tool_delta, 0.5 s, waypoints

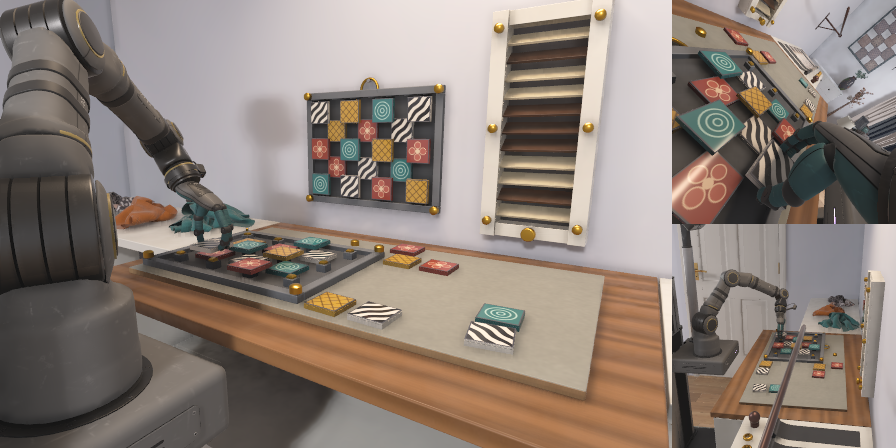R -233 202 801, 0 100 -1, 84 -1 -54, 51, tips 13 7 105, 17 71 105, 4 72 106. Base. Camera 270, 0 21 98, 100 1 0

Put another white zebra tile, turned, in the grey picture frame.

R501501526500500500486t501515499i500490499m499495499 B500500500
